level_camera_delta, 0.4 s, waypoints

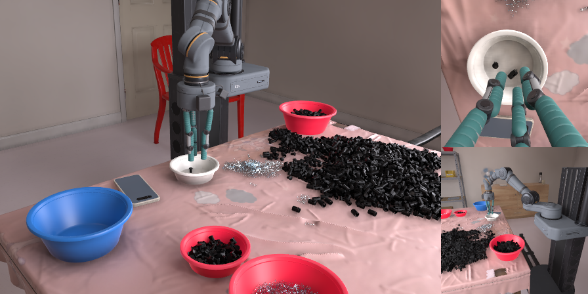R -59 463 1088, 0 100 -1, 99 0 -17, 26. Base. Camera 1259, 1 38 93, 100 -2 0

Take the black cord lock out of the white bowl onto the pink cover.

R499557492500498500500
